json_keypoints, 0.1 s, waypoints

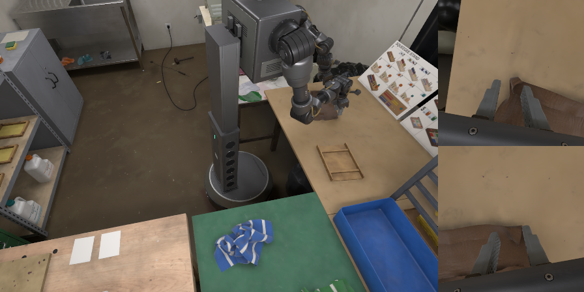R 548 -185 888, 24 -6 -97, -25 -97 0, 35. L 637 49 890, 33 -9 -94, -25 -97 0, 32. Base. Camera -466 -911 1864, 21 60 -77, 93 -37 -4
{"right": {"points": [519.5, -178.4, 1004.0, 555.1, -158.9, 887.9, 541.7, -211.8, 887.7]}, "left": {"points": [597.4, 58.9, 1003.0, 630.5, 23.6, 890.2, 643.4, 73.5, 890.2]}, "base": [0.0, 0.0, 0.000]}

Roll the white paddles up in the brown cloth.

{"right": {"points": [510.2, -177.6, 994.0, 545.8, -158.2, 877.9, 532.4, -211.0, 877.7]}, "left": {"points": [597.5, 53.8, 996.9, 629.1, 12.7, 884.1, 645.0, 74.2, 884.1]}, "base": [1.1, 0.0, 0.001]}
